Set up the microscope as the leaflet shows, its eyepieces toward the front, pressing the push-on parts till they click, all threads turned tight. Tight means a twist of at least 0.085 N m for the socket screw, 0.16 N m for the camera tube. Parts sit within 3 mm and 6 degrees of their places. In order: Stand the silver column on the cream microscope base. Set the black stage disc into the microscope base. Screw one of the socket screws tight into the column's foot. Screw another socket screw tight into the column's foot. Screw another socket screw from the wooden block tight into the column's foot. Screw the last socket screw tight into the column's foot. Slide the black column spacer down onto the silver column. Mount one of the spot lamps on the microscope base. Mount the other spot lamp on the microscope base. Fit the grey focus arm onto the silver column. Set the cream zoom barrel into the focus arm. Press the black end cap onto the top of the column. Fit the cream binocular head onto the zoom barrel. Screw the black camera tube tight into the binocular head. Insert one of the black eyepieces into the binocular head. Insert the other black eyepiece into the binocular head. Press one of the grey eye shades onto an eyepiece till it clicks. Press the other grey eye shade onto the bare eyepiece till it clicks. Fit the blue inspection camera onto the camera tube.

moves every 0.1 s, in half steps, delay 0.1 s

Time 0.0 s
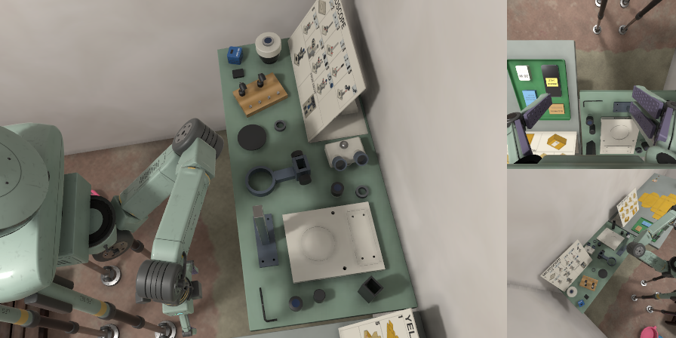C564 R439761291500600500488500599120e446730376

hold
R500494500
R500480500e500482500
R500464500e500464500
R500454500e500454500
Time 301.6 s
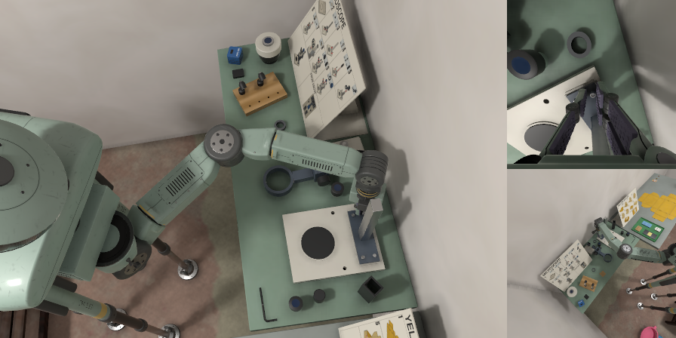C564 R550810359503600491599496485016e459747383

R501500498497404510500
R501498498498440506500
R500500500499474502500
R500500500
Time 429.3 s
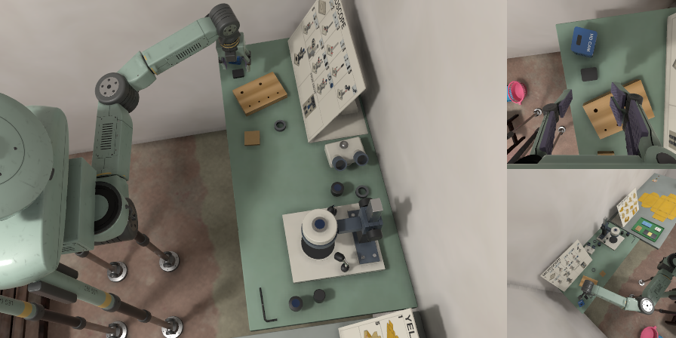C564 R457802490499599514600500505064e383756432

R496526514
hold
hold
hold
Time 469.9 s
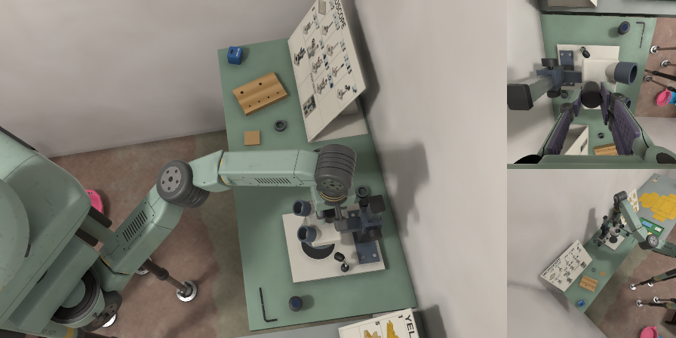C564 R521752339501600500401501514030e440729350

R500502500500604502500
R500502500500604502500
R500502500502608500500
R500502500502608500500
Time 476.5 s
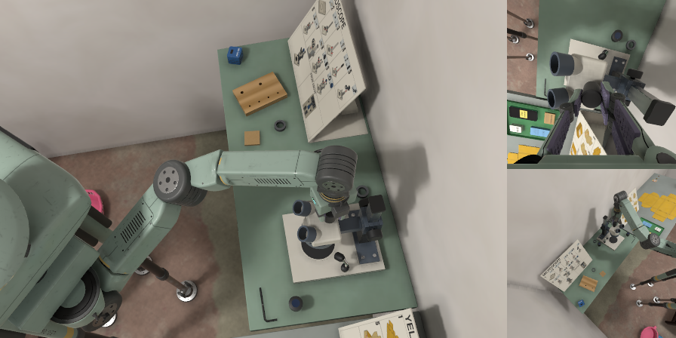C564 R521752339501600501600499508030e439727350

R500500500500610500500
R500500500500610500500
R500500500500610500500
R500500500500610500500
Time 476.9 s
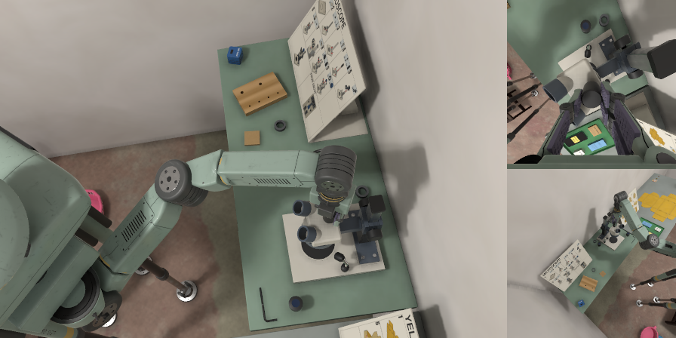C564 R521752339501600500583499444030e439728351

R500500500500610502500
R500500500502608502500
R500500500502612500500
R500500502502608500500
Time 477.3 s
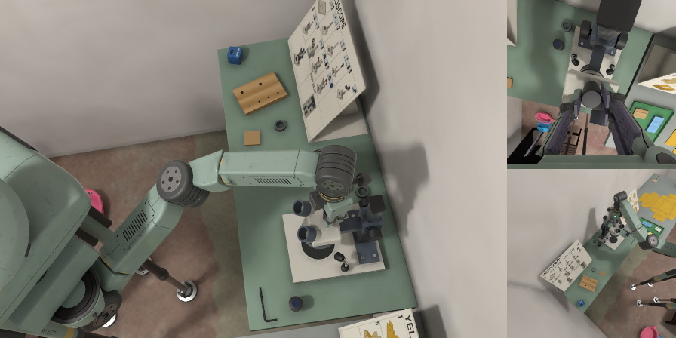C564 R521752339501600500518500402030e439729351

R500500500502608500500e500496498
R500500500502612500500
R500500500502612500500
R500500500502608502500
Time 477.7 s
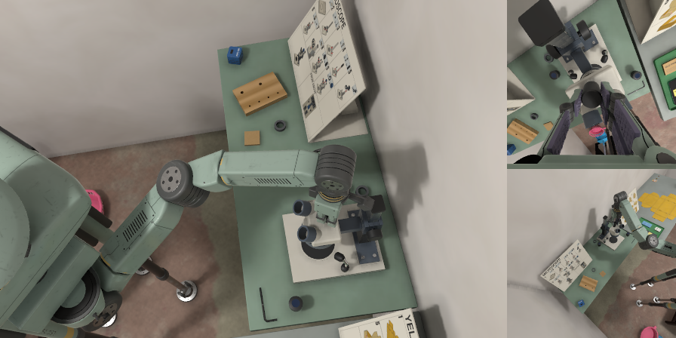C564 R521752339501600500443501418030e439729351

R500500500502608500500
R500500500502612500500
R500500500502608500500
R500500500502610500500
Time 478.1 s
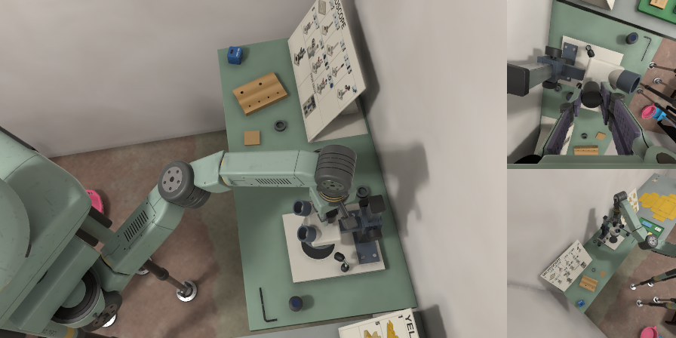C564 R521752339501600500402501481030e440730350

R500500500500608500500e498492500
R500500500500610502500
R500500500502610500500
R500500500502612500500
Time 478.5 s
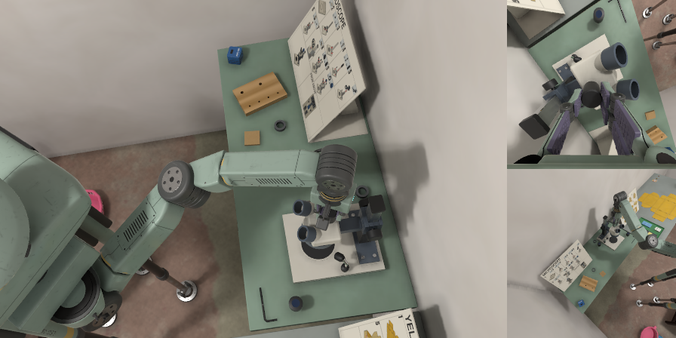C564 R521752339501600500416501554030e440730350

R500500500502610500500
R500500500502606500500
R498500500500588500500
R498500500500566500512
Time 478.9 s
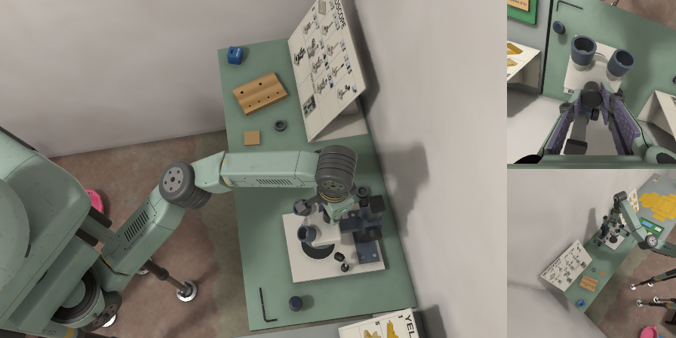C564 R521752339501600500477500597030e440731351

R498500500500534500500
hold
R500500500500502500500
hold
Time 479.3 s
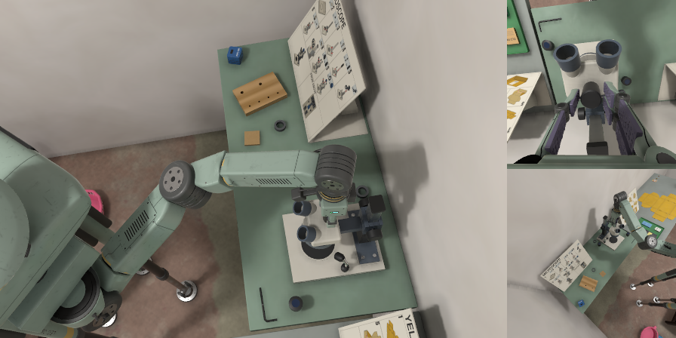C564 R521752339501600500498500600042e440731351

hold
R502500500500478500500
R502500500500452500500
R500500500500424500500
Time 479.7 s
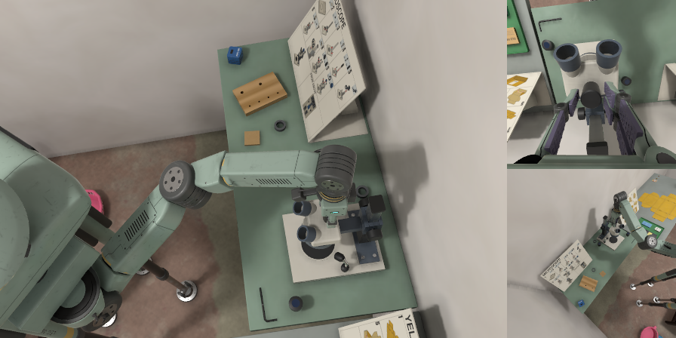C564 R521752339501600500489500599042e440731350

R498500500500406500500
R500500502498394500500
R500500500498388500500
R500500500498392500500
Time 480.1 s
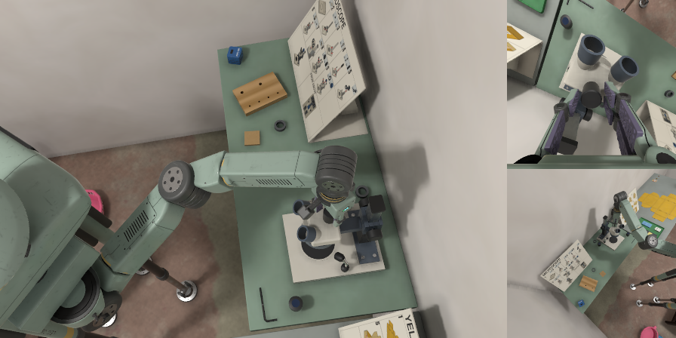C564 R521752339501600500429500571042e440730350

R500498500500390500500
R500500502500392500500
R500500500500392498500
R498500500498390498500
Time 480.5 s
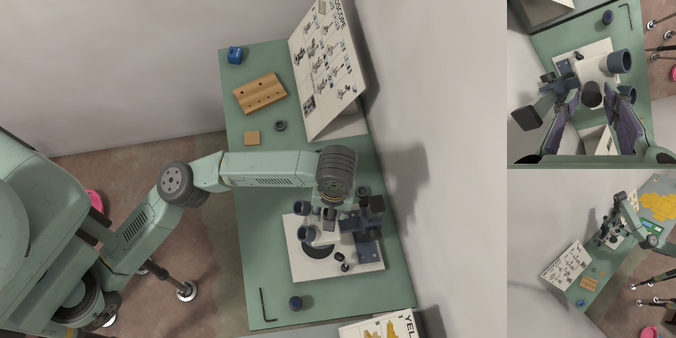C564 R521752339501600501400501500042e439728350

R498500500498392500500
R500500500498390500500
R500500500500390500500
R500498498500392500500
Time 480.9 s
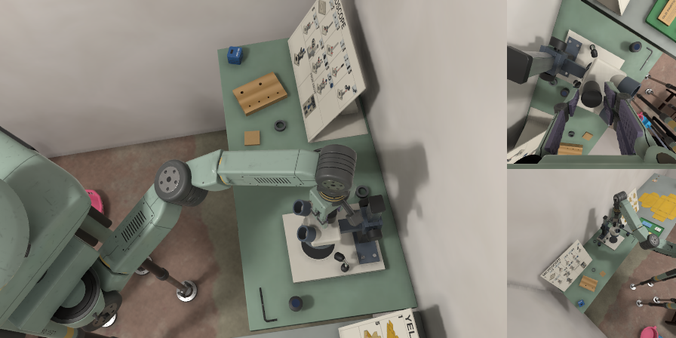C564 R521752339501600500429501430042e438727350

R500500498498390500500
R500500500498392498500
R498500500500390500500e498502502
R500500500500392500500
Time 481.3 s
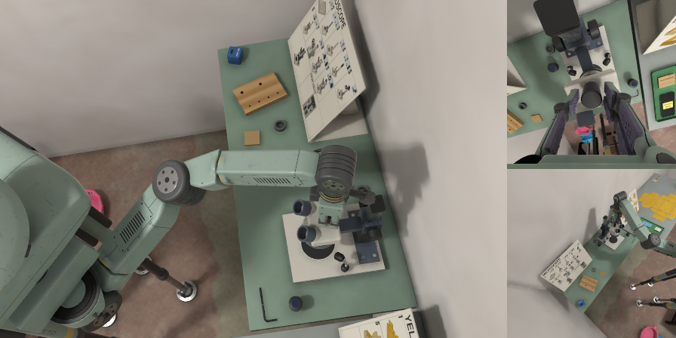C564 R521752339501600500498500400042e438726350

R502502498498390500500
R500500500498392500500e500502500
R498498500500390500500
R500500500500390500500e502504500
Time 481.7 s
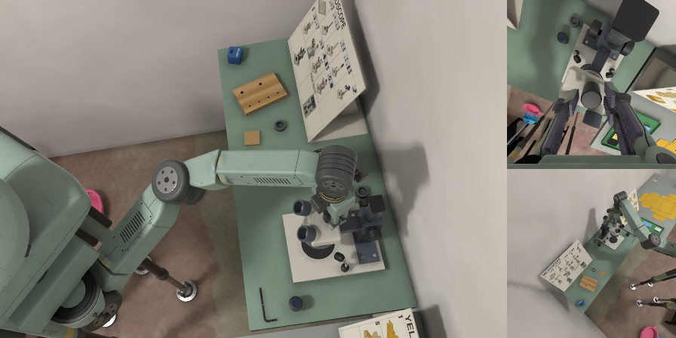C564 R521752339501600500569500427042e438726350

R502500500500390500500
R502500500498390500500
R500500500498390498500e500502504
R500500500500392498500
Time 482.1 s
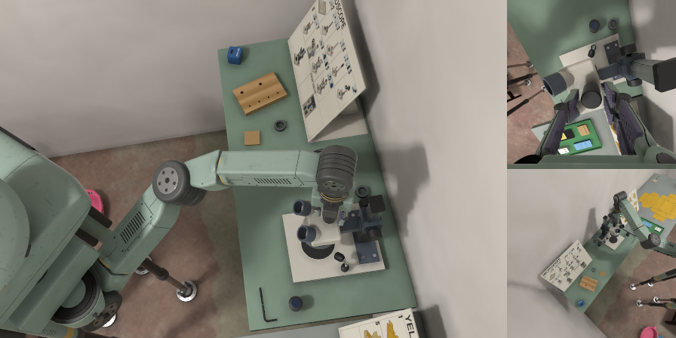C564 R521752339501600500600499498042e438726350

R500502500500394500500
R500500498498412500500e504504500
R500500500498436500500
R500500500500466500500
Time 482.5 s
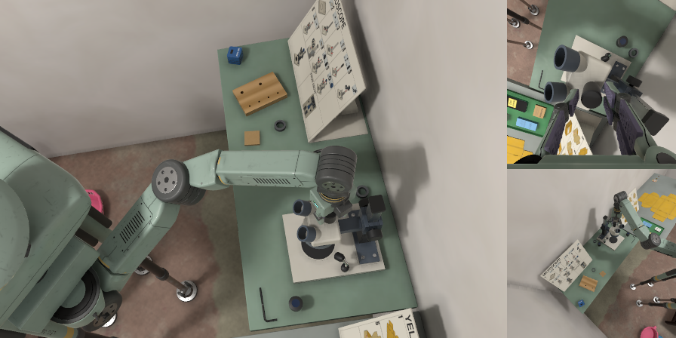C564 R521752339501600500579499561042e438726350

R500500500
hold
R500500500500500500478
hold
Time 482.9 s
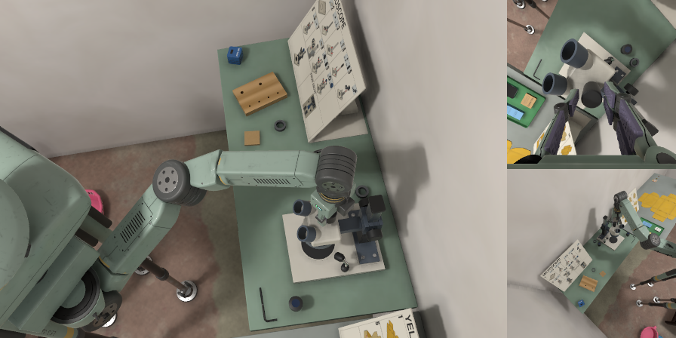C564 R521752339501600501573499568042e438726350

hold
hold
hold
hold
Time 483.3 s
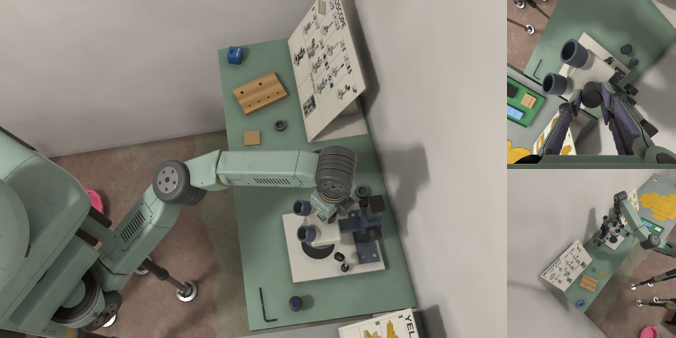C564 R521752339501600501573499568031e438726350

hold
hold
R500500500500504500500
R500500500500522500500
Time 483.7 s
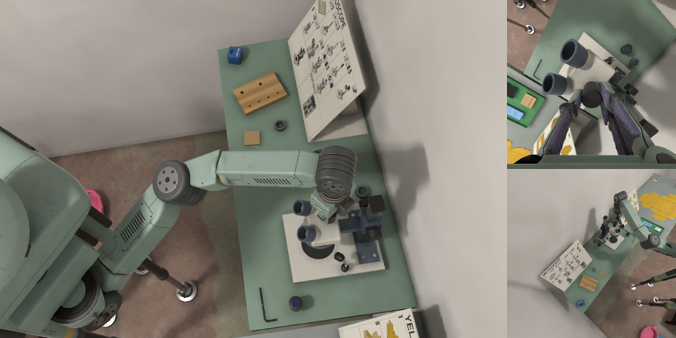C564 R521752339501600501573499568030e438726350

R500500500500544500500
R500500500500574500500
R500500500500596500500
R500500500500608500500
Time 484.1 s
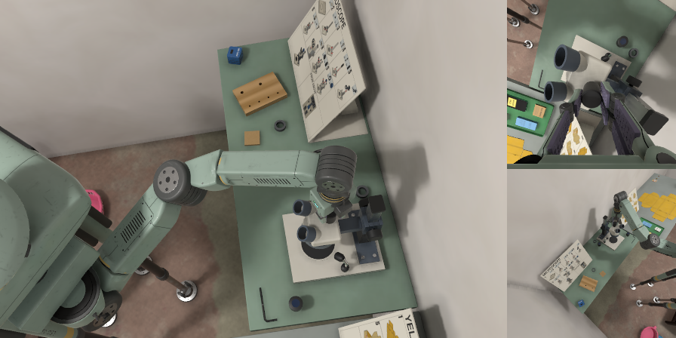C564 R521752339501600500596499527030e438727350

R500500500500610500500
R500500500502610500500
R500500500502610500500
R500500502500610502500
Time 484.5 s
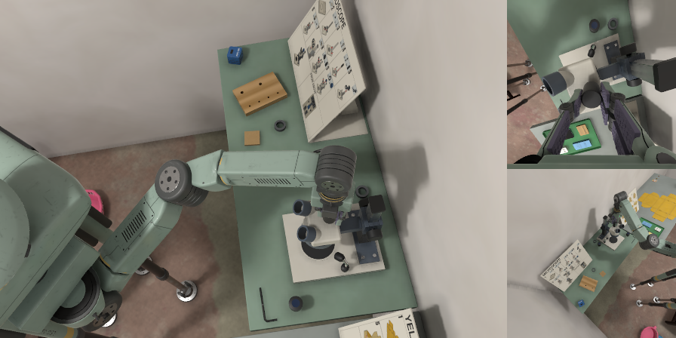C564 R521752339501600500587499451030e439728351

R500500502502610502500
R498500500502612500500
R498500500502610500500
R500500500502608502500
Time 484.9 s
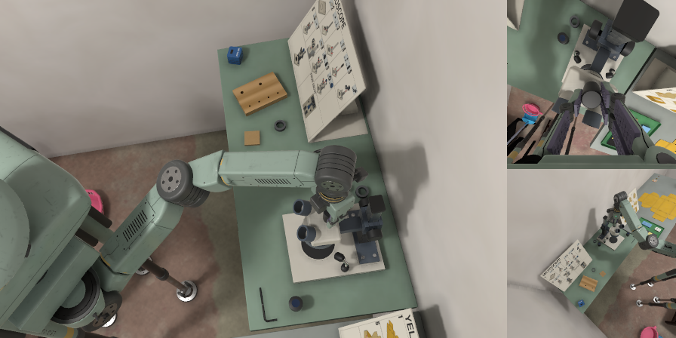C564 R521752339501600500537500407030e439730351

R500500500502610502500
R500500500502610500500e496494500
R500500502502608500500
R500500502502610500500
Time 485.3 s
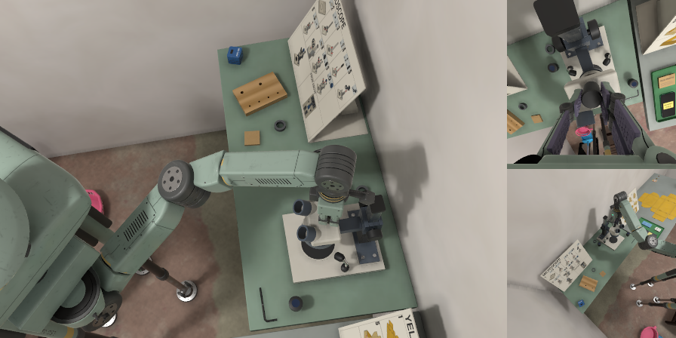C564 R521752339501600500461501408030e439729351

R500500500502610500500
R500500500502610500500
R500500500502610500500
R500500500502608500500
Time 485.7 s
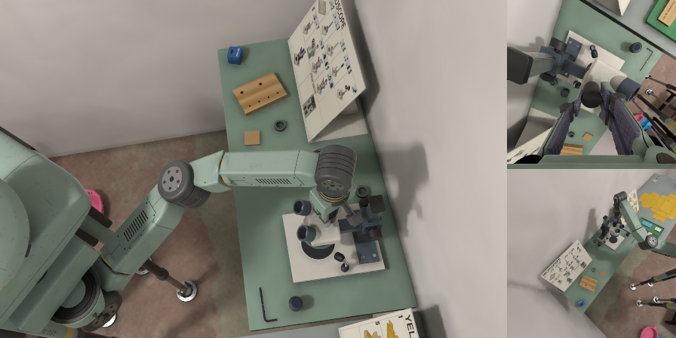C564 R521752339501600500408501461030e440730351

R500500500502610500500
R500500500502610500500e496490498
R500500500502612500500
R500500500502610500500
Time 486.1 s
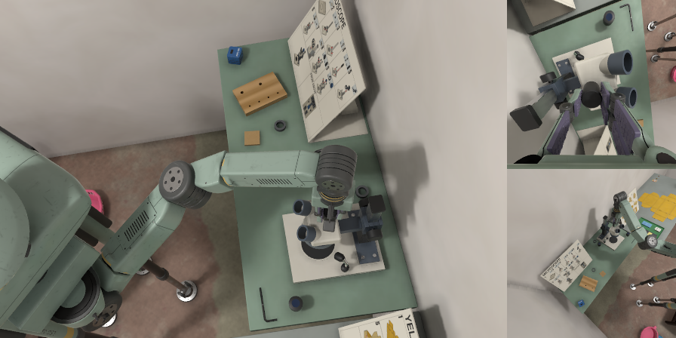C564 R521753339501600500407501538030e440729350

R500500500502608500500
R500500500502610500500
R500500500502606500500
R500500500500588500500
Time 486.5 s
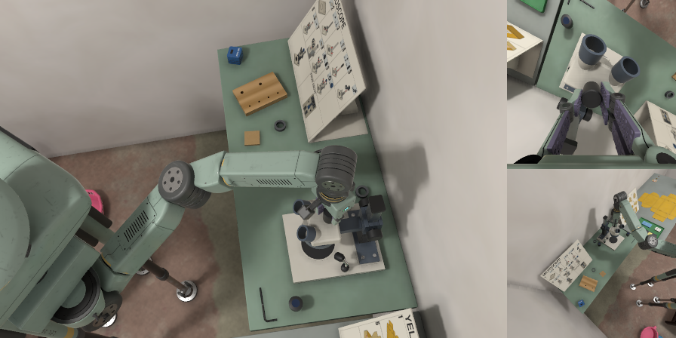C564 R521753339501600500469500595030e440731350

R500500500500564500512
R500500500500534500500
R500500500500512500500
hold
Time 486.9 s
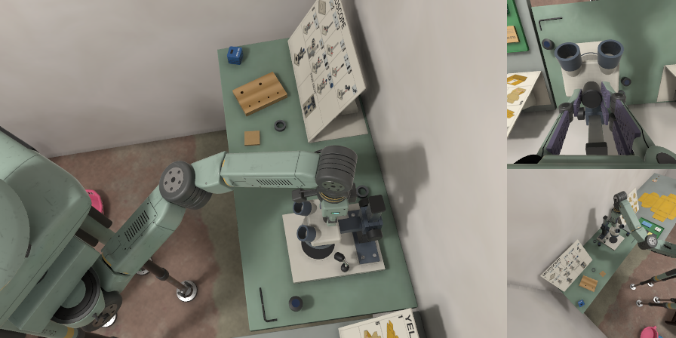C564 R521753339501600500498500600041e440731350

hold
R500500500500500500500
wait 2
R500500500500478500500
R500500500500454500500
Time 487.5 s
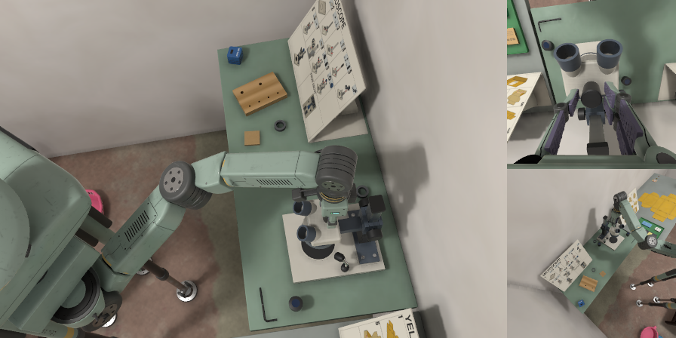C564 R521753339501600500497500600042e440731350

R500500500500426500500
R500500502498406500500
R500500502498394500500
R500500502500392500500
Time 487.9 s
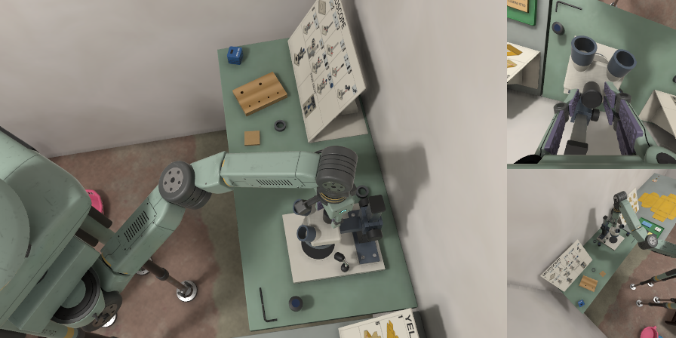C564 R521753339501600500445500583042e440730350

R500500500500392500500
R500500500500394498500
R498500500498390498500
R498500500498392500500
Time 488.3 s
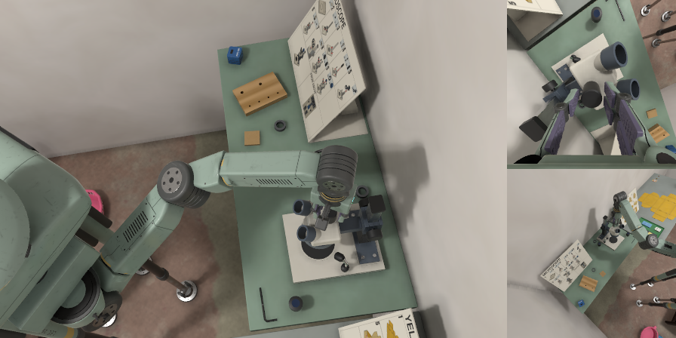C564 R521753339501600501402501521042e439729351

R500500500498394500500
R500500498500390500500
R500500500500392500500
R500498500500390500500
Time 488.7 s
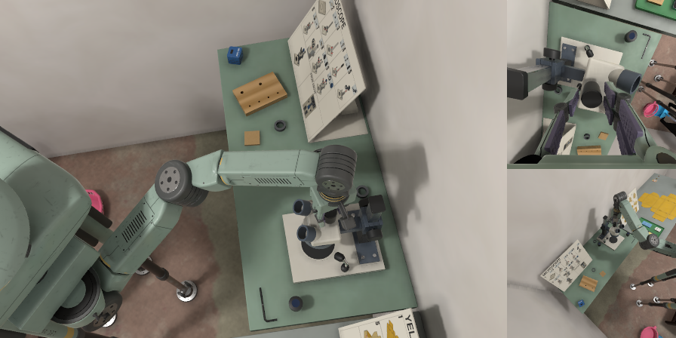C564 R521753339501600501415501447042e438727350

R500500500498392498500
R500500498498392498500
R498500500498392500500
R500500500500394500500e502500500
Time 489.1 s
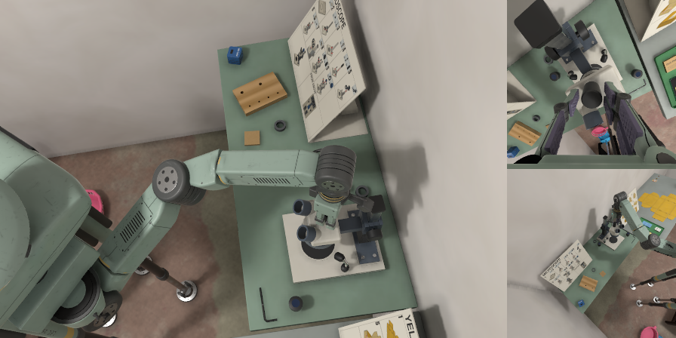C564 R521753339501600500475500403042e437725350

R500500500500390500500
R500500498498390500500
R500500500498394500500e502504500
R500500500500394500500
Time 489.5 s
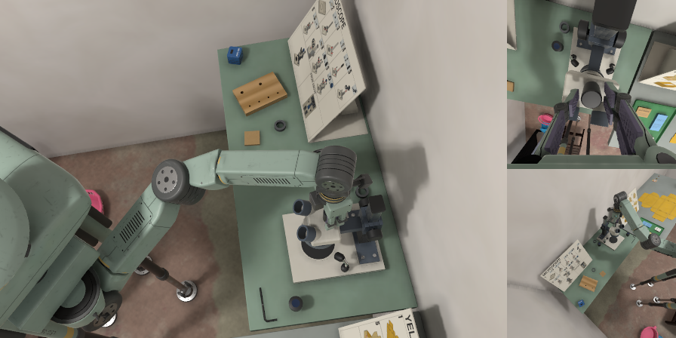C564 R521753339501600500558500419042e438726350

R500500500500392500500
R500500500500392500500e500502500
R500500500500392500500
R502502500498392500500e502504500
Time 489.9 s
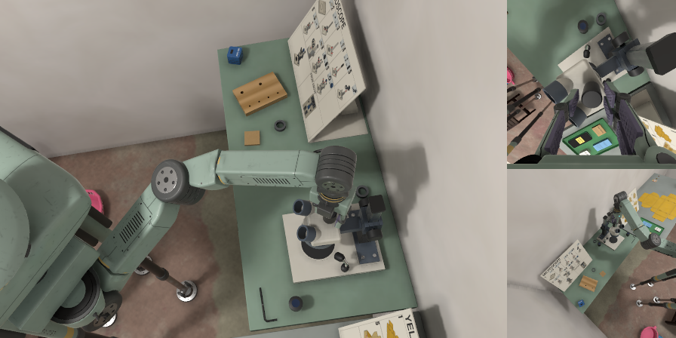C564 R521753339501600501598500481042e438726350

R502500500498392498500
R500500500500394498500e500502502
R500498500500412500500
R500500498498436500500
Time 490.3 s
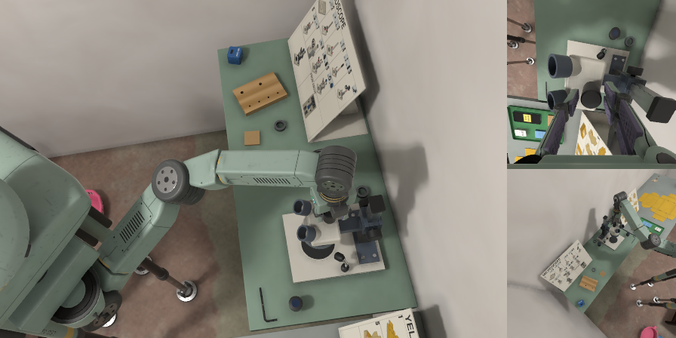C564 R521753339501600501589499545042e438726350

R500500500498466500500e502506502
hold
R500500500500498500500
R500500500502500500478
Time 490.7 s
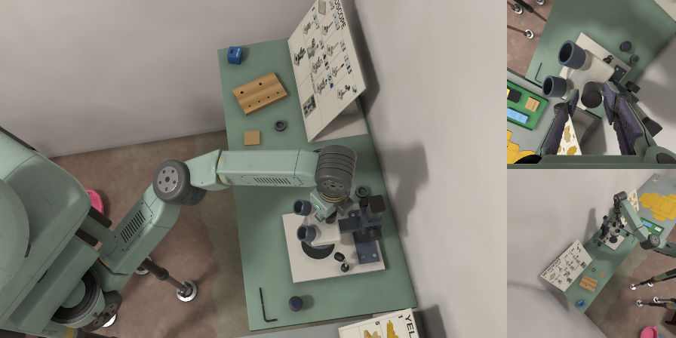C564 R521753339501600500578499563042e438727350

R500500500
hold
hold
hold
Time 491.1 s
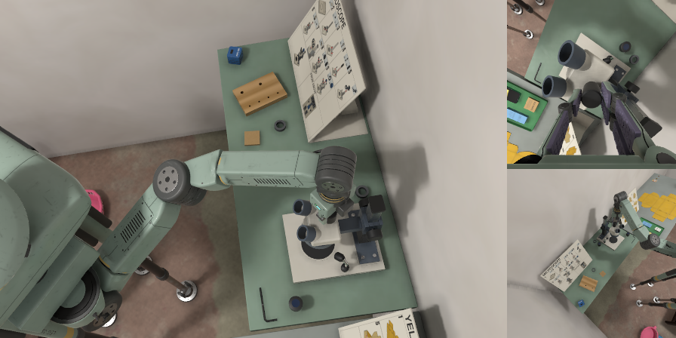C564 R521753339501600501577499563031e438726350

hold
hold
hold
R500500500498504500500
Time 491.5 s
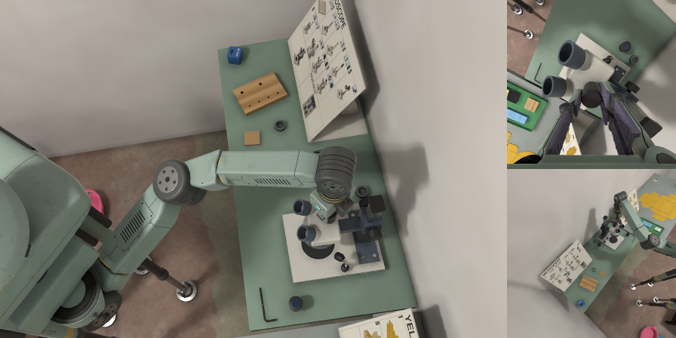C564 R521753339501600501578499563030e438726350

R500500500500522500500
R500500500500544500500
R500500500500572502500
R500500500500594502500
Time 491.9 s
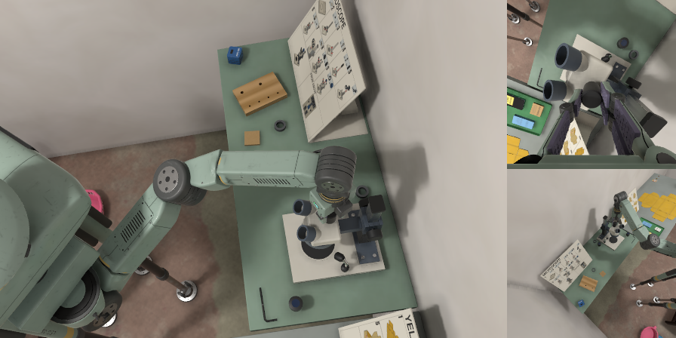C564 R521753339501600500589499545030e438727350

R500500500500606502500
R498500500502608500500
R498500500502608502500
R500500500502608502500
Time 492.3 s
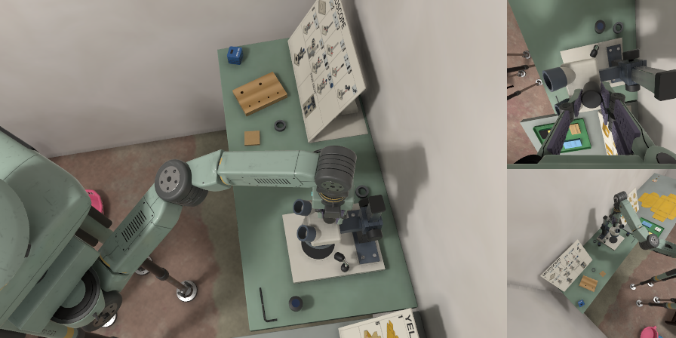C564 R521753339502600500596499472030e439728351

R500500500502608502500
R500500500502610502500
R500500500502610502500
R500500500502610502500
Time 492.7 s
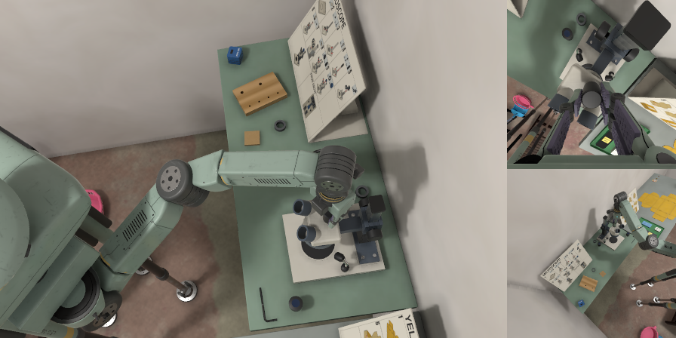C564 R521753339501600500549499413030e439730351

R500500500502606502500
R500500500502606502500e498494496
R500500500502608500500
R500500502502610500500
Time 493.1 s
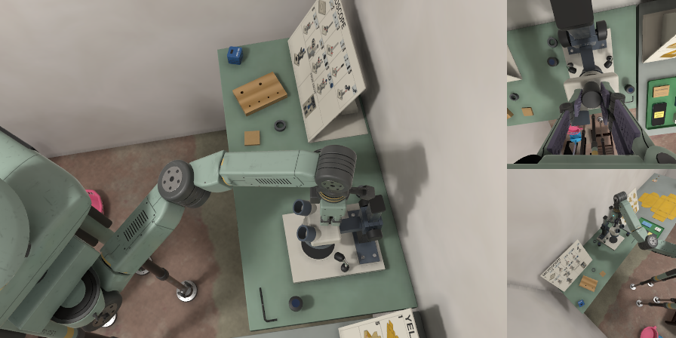C564 R521753339501600500466500406030e439729351

R500500502502608500500
R500500500502610500500
R500500500502608500500
R500500500502606500500
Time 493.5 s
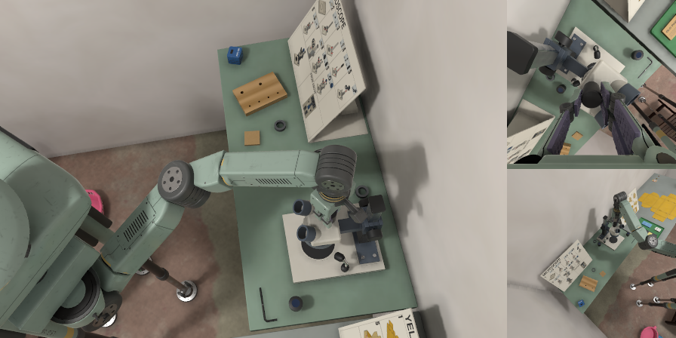C564 R521753339501600500415501447030e440730351

R500500502502588500500
R500502502502566500500
R500504500500550500500e494494502
R500508500500544500500
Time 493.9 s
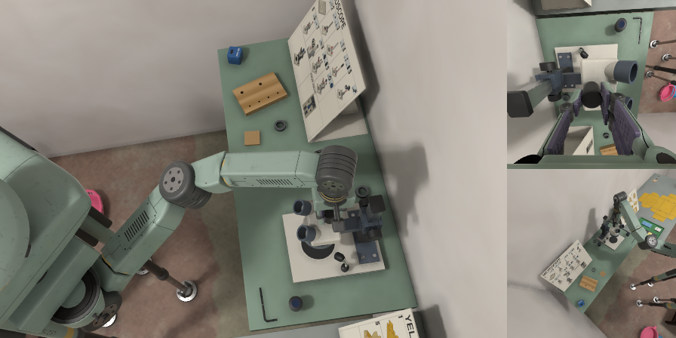C564 R521753339501600500400501507030e440730351

R500512500500540500500e492494504
R500516502500540500500
R500516502500542500500
R502516502500546500500
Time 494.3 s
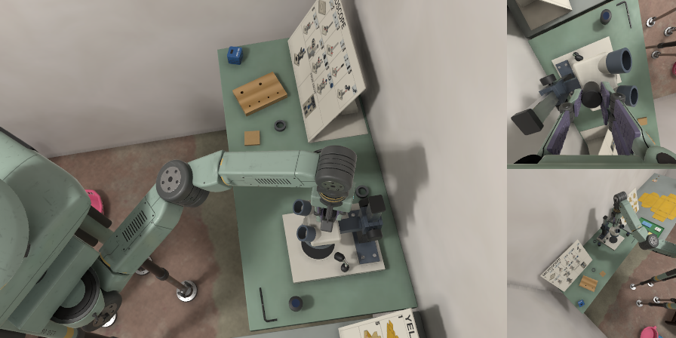C564 R521753339501600500405501531030e439729351

R502516500500550500500
R502516500500548500500
R502516500500532500500
hold
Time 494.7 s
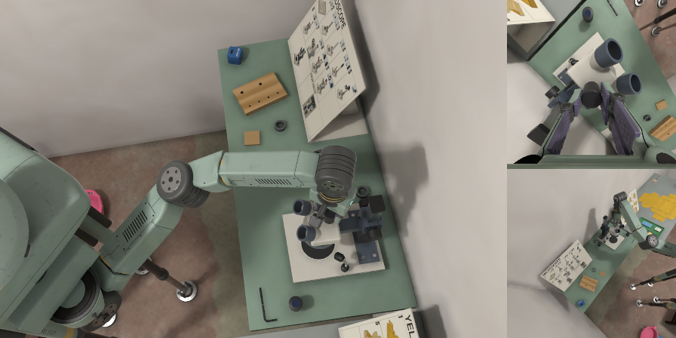C564 R521753339501600500421501561030e440730351

hold
hold
R500504502
R498494500500498500500
R500492502500490500500
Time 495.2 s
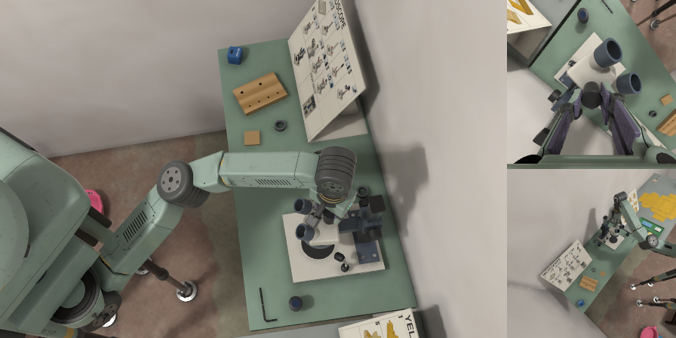C564 R521753339501600500421501561030e439729351

R502492504500480500500
R502496502500484500500
R500500500
R500500500
